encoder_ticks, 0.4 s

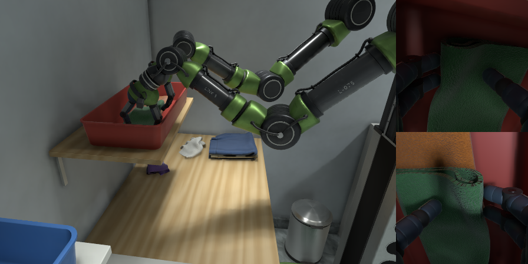R joints -20 43 80 -17 -76 -161, 747 -21 482, 16 0 -99, -99 4 -16, 42, tips 0 -30 146, 12 29 147, -12 29 147. L joints -8 37 87 -10 -76 -168, 749 155 461, 17 0 -99, 98 11 17, 42, tips 0 30 145, 12 -29 147, -12 -29 146. Torso joints 803. Base. Camera 470 873 806, 12 -90 -43, -99 -14 0
1820,2539,2958,1854,1181,216,42,0,-30,146,12,29,147,-12,29,147,1961,2474,3036,1931,1189,139,42,0,30,145,12,-29,147,-12,-29,146,803,0,0,2048

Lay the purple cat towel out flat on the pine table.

1822,2545,2952,1862,1162,214,42,0,-30,146,12,30,147,-12,29,147,1961,2480,3031,1935,1170,137,42,0,30,145,12,-29,147,-12,-29,146,803,0,0,2048
